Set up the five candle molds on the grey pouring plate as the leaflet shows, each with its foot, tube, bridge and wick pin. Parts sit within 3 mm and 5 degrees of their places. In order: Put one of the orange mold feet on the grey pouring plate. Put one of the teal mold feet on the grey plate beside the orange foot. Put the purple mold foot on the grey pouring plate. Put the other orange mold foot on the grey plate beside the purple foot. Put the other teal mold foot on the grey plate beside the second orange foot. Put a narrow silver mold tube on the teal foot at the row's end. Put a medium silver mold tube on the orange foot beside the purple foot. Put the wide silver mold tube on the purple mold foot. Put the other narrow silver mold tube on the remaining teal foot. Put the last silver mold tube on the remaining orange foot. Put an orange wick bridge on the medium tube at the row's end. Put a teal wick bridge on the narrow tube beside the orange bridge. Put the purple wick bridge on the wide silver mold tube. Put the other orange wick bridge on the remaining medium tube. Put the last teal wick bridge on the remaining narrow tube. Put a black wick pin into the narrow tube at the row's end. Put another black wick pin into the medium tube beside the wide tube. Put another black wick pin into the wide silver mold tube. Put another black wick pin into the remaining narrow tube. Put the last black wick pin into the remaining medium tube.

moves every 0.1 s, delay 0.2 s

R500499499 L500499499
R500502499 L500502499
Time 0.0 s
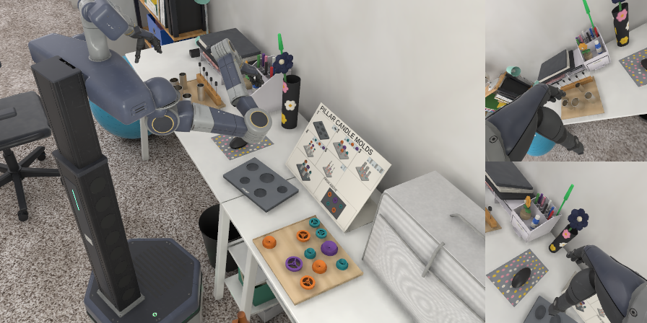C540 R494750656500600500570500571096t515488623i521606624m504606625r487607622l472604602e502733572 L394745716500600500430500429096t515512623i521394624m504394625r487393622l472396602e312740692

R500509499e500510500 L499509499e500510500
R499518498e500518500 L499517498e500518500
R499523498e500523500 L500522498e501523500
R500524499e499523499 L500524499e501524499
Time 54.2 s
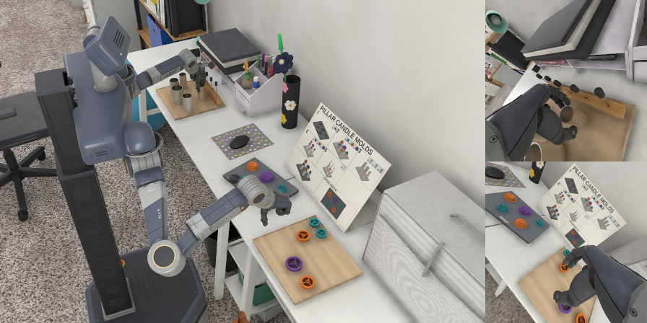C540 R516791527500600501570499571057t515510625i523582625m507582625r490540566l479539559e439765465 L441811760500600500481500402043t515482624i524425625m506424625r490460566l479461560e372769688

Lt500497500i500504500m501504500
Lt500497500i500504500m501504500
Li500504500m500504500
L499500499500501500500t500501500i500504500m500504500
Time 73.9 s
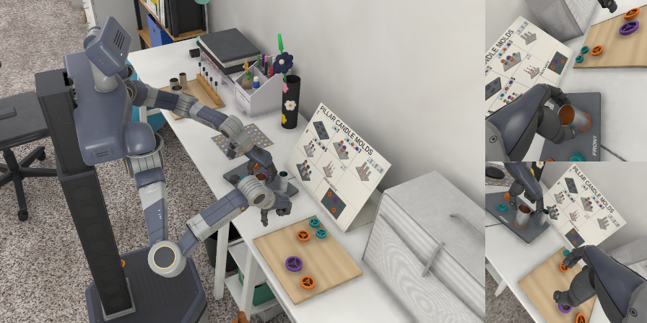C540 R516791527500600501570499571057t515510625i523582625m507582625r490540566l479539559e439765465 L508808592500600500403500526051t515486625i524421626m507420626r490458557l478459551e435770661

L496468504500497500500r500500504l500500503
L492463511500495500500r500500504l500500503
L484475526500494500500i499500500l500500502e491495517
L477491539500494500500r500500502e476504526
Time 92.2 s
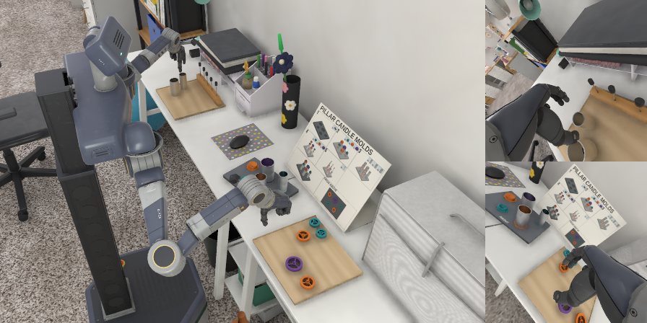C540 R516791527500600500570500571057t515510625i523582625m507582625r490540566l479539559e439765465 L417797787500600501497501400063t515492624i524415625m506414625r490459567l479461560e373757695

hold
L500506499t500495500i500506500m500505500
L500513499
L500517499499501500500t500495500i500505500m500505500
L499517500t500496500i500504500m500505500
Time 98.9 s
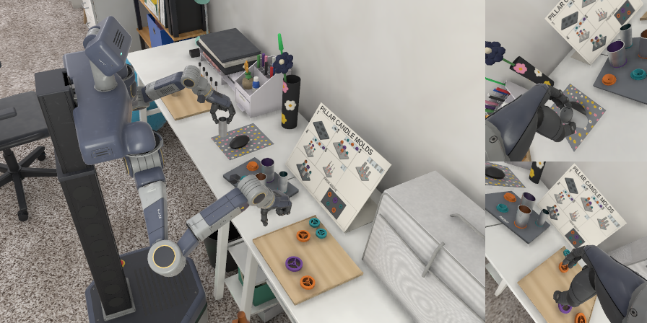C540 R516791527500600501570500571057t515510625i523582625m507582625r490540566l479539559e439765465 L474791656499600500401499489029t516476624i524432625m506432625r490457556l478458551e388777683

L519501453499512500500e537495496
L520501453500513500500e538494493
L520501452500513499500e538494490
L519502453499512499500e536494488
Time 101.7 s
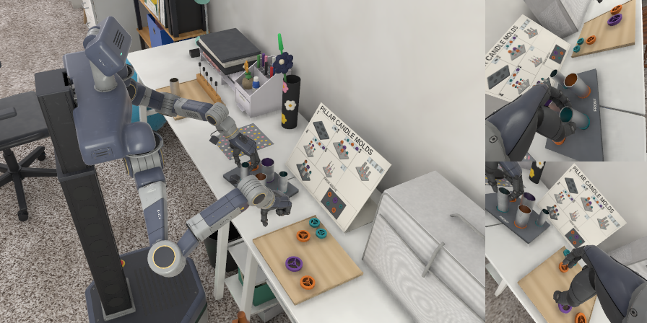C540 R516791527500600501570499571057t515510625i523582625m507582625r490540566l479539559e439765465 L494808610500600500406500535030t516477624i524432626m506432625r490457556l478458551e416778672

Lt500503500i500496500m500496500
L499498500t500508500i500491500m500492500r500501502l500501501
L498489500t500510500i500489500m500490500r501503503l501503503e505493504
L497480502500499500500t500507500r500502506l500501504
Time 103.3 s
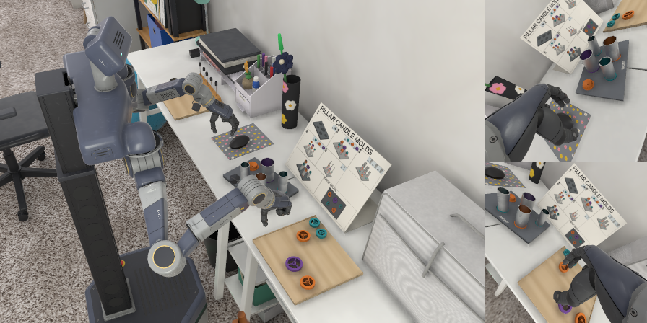C540 R516791527500600501570499571057t515510625i523582625m507582625r490540566l479539559e439765465 L471796653501600500400501508054t515488624i524418626m506419625r490460566l479461559e382779681

L475498548500493500500e469498494
L475499547501493500500e472498494
L475499547501492500500e476497495
L475498547500492500500
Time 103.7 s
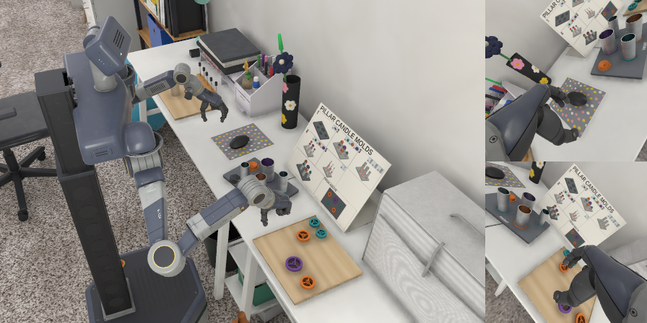C540 R516791527500600501570499571057t515510625i523582625m507582625r490540566l479539559e439765465 L459796677500600500400500495054t515488624i524418626m506419625r490460566l479461559e363778679

L475498547500493501500
L475498547500493501500
L474498547500492500500e486493498
L474499547501492500500e488492500
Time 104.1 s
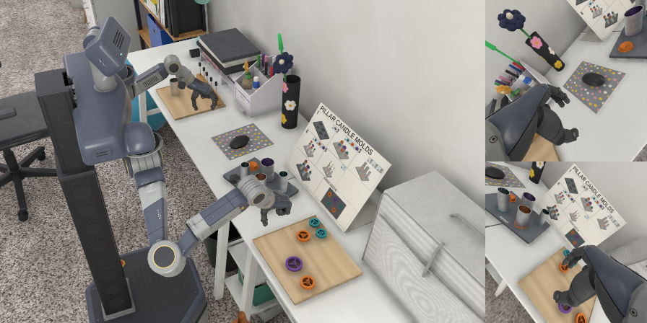C540 R516791527500600501570499571057t515510625i523582625m507582625r490540566l479539559e440766465 L448795698500600500401500483054t515488624i524418626m506419625r490460566l479461559e355777677

L475498547501493500500e491492502
L475498546500493500500e494491504
L475498546500492500500e495490505
L475498547500492500500e497490507
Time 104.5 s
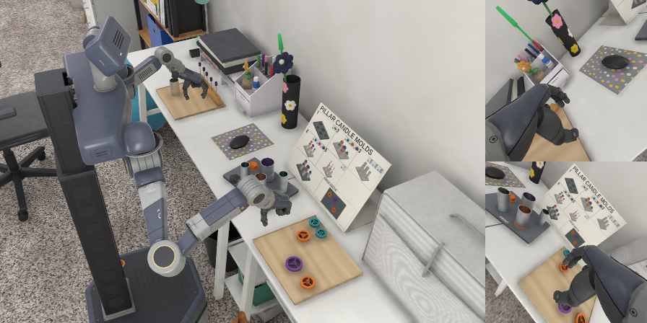C540 R516791527500600501570499571057t515510625i523582625m507582625r490540566l479539559e439765465 L437794719500600500404500472054t515488624i524418626m506419625r490460566l479461559e351773677

L475499547501492500500e499489508
L475498546501493500500e501488509
L475498546501493500500e503486511
L475498546500492500500e505485513
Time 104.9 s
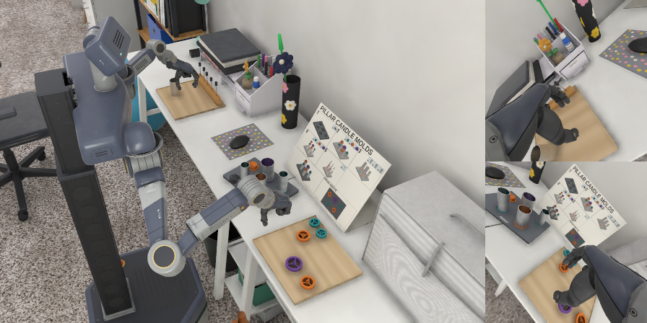C540 R516791527500600501570499571057t515510625i523582625m507582625r490540566l479539559e440765465 L427794738500600500407500462054t515488624i524418626m506419625r490460566l479461559e350769680

L475498547500492500500e507484514
L475498546501493500500e509483514
L476500543501493500500e511483514
L479503538501493500500
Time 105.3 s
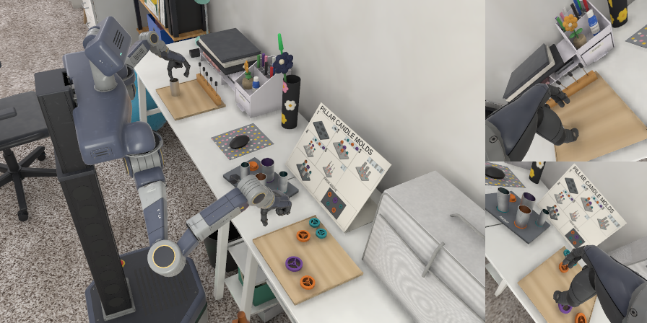C540 R516791527500600501570499571057t515510625i523582625m507582625r490540566l479539559e440765465 L415793761500600499413500451054t515488624i524418626m506419625r490460566l479461559e353760687

L486509525501494500500
L493513511501496500500
L497510502
L499503499501499501500
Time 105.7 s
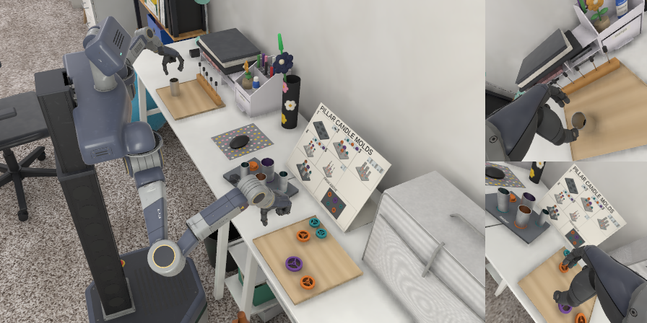C540 R516791527500600500570500571057t515510625i523582625m507582625r490540566l479539559e440765465 L409797773500600500417500444054t515488624i524418626m506419625r490460566l479461559e358757690

hold
hold
hold
hold
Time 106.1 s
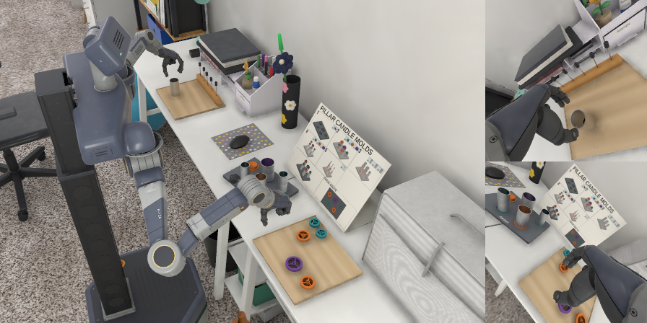C540 R516791527500600500570500571057t515510625i523582625m507582625r490540566l479539559e440765465 L409798773499600501418500443054t515488624i524418626m506419625r490460566l479461559e357758690

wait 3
L499508498499500499500
L499517497
L500521498
L500520499500499500500
L499517498
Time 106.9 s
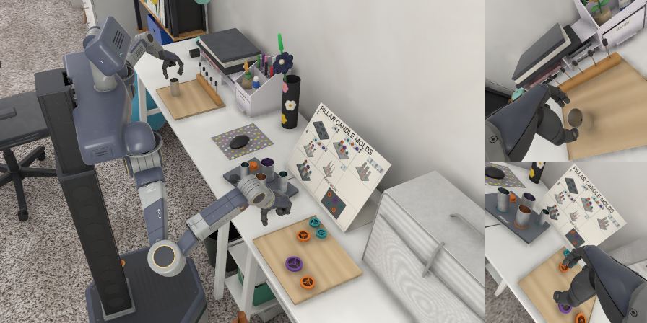C540 R516791527500600500570500571057t515510625i523582625m507582625r490540566l479539559e440765465 L409803773500600499418500443054t515488624i524418626m506419625r490460566l479461559e358761689

L499514498
L499507499
L500502500
hold
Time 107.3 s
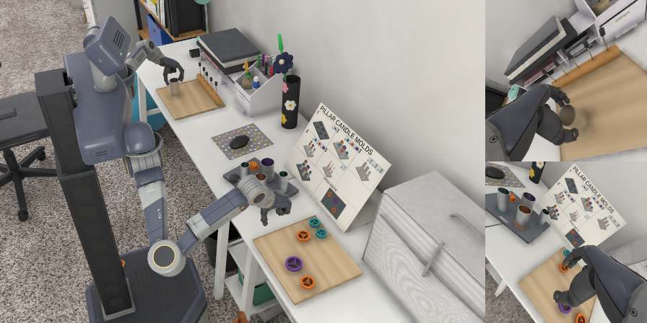C540 R516791527500600500570500571057t515510625i523582625m507582625r490540566l479539559e440765465 L409811772500600499418500442054t515488624i524418626m506419625r490460566l479461559e359763688

hold
Lt500496500i500504500m500504500
L500499498500501500500t500495500i500505500m500505500
Lt500495500i500505500m500505500
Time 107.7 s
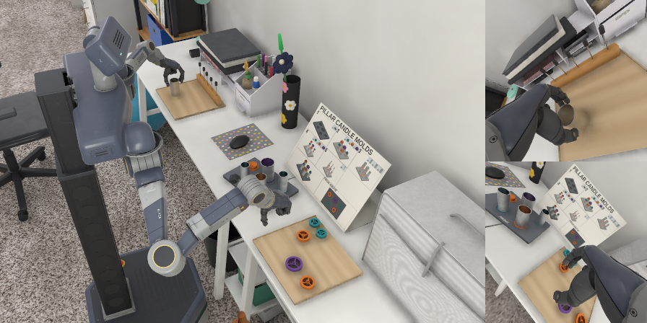C540 R516791527500600500570500571057t515510625i523582625m507582625r490540566l479539559e440765465 L409811773500600499418500442054t515488624i524418626m506419625r490460566l479461559e359763688

Lt500496500i500506500m500505500
L499499499t500496500i500506500m500505500
L499499499500501500500t500496500i500506500m500505500
Lt500501500i500506500m500499500
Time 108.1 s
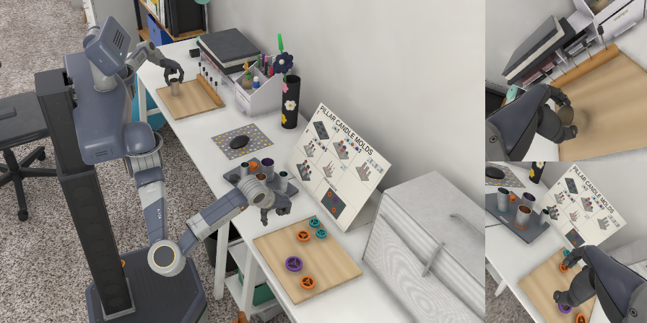C540 R516791527500600500570500571057t515510625i523582625m507582625r490540566l479539559e440765465 L409811772500600499418500443041t515482625i524427626m506426625r490460566l479461559e360763688

Lt500497499i499503499m500502499
L499499499500501499500t500489498i499504498m500505498r500499498l500499499
L499497499t501485497i499505498m500506498r500500497l501500497
L500488499500501500500t501488498i500505499m500505499r500500497l501500497
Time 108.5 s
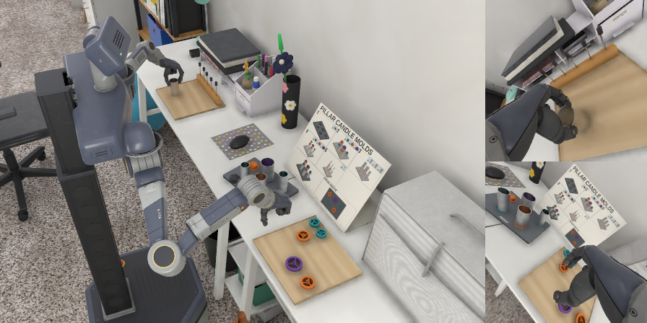C540 R516791527500600500570500571057t515510625i523582625m507582625r490540566l479539559e440765465 L409811772500600499417500444040t515483624i524429626m506427625r490460566l479461559e360763688

L502480496501502500500t501487498i499506499r500500497l501500497e494492502
L511482481501504500500t501488498m500506499r500500497
L521488465500506500500r500500497l500500498
L527493456500506500500t501486498i499507499m500507498r500500497l500500498
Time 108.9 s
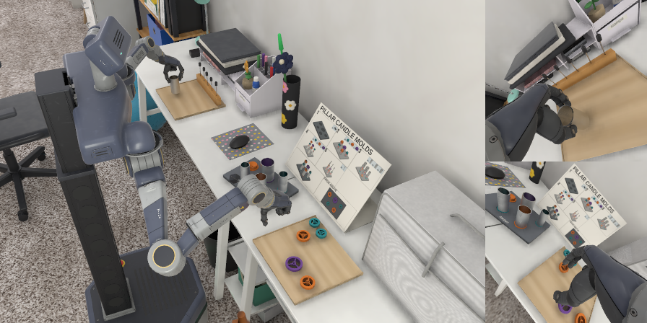C540 R516791527500600500570500571057t515510625i523582625m507582625r490540566l479539559e439765465 L411805769500600500415500447038t515481624i524429625m506427625r490460561l479461556e357762688

L529494454500506500500t501484498i499508499m500508498l500500498e491515487
L529495454500507500500t501483497r500499498l500499498e493512489
L529496453499507500500i499509498r500499498l500499498e497511490
L529496453499506500500e500511491
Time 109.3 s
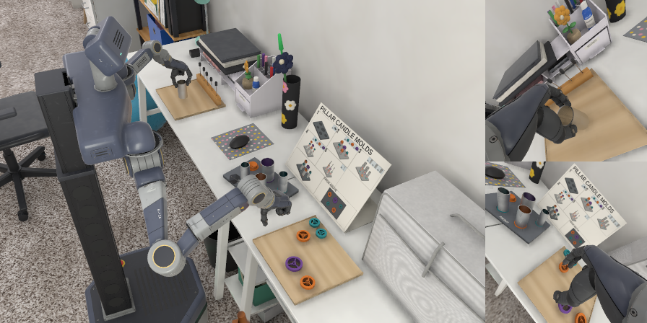C540 R516791527500600500570500571057t515510625i523582625m507582625r490540566l479539559e439765465 L422803752500600500411500455038t515481624i524429626m506427625r490460559l479461553e353768683

L529496454500506500500m500509497r499499499l500499499e502510493
L529496454500506500500e504509495
L529496454499506500500e506508497
L529495454499507499500r500498499l500499499e508507499
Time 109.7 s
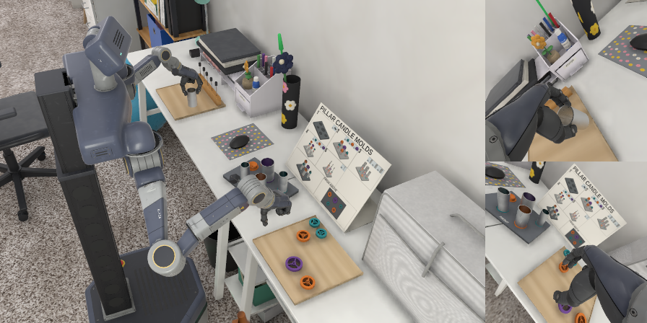C540 R516791527500600500570500571057t515510625i523582625m507582625r490540566l479539559e440765465 L435801731500600500407500463038t515481624i524429625m506427625r490459557l478459552e353773678

L529496454500507499500e510506500
L529496454500506500500e512504502
L529496454500506500500e516503504
L529496454500506500500e518503505
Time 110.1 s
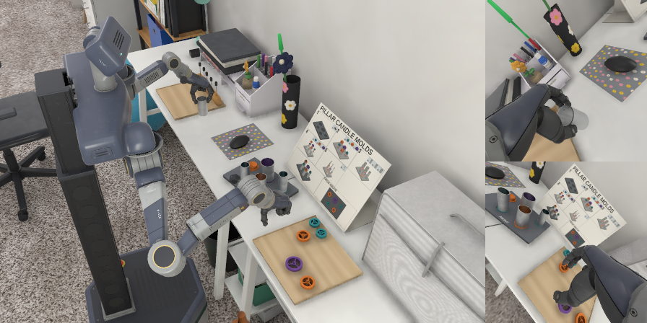C540 R516791527500600501570499571057t515510625i523582625m507582625r490540566l479539559e440765465 L450800708500600500404500474038t515481624i524429625m506427625r490457556l478458551e357777678

L529496454499507500500e521502507
L528496454499507500500e524500508
L528496454500506500500e527499508
L529496454500506499500e530499508
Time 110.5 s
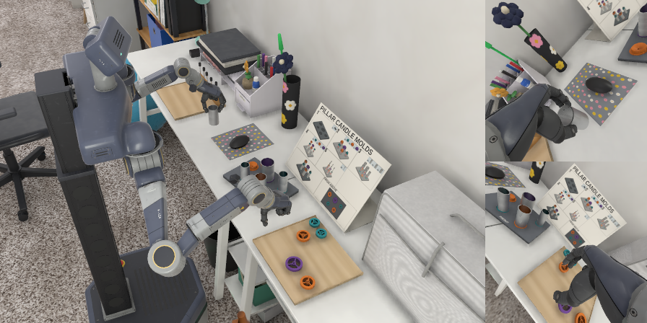C540 R516791527500600501570500571057t515510625i523582625m507582625r490540566l479539559e439765465 L462798690500600500402500482038t515481624i524429625m506427625r490457556l478458551e364777680

L529495454500506499500e534498507
L529495455500506500500e537496506
L529496455500506500500e540494504
L528496454500506499500e541494502
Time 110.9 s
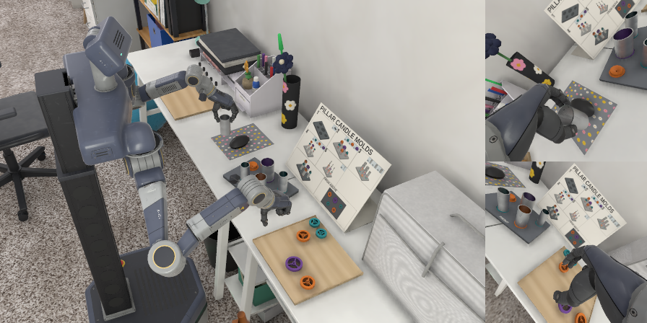C540 R516791527500600501570499571057t515510625i523582625m507582625r490540566l479539559e440766465 L475797670500600500400500492038t515481624i524429625m506427625r490457556l478458551e377777683

L528496454500507499500
L529496455500507499500
L528496455500506500500
L527497456500506500500e542490490
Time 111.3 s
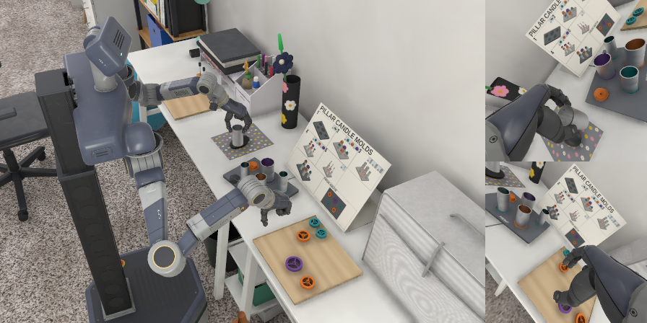C540 R516791527500600501570499571057t515510625i523582625m507582625r490540566l479539559e439766465 L489795649500600500400500502038t515481624i524429625m506427625r490457556l478458551e396774684

L524500461500506499500e535491489
L515508475500504499500e519498491
L506513489499503499500
L501509497
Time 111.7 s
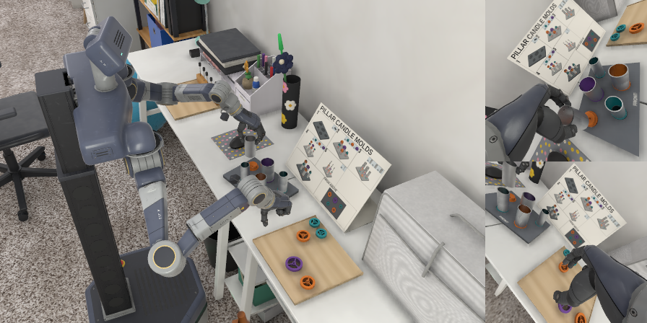C540 R516791527500600501570499571057t515510625i523582625m507582625r490540566l479539559e439765465 L501796630500600501401500511038t515481624i524429625m506427625r490457556l478458551e416770679

L499503501
hold
hold
hold
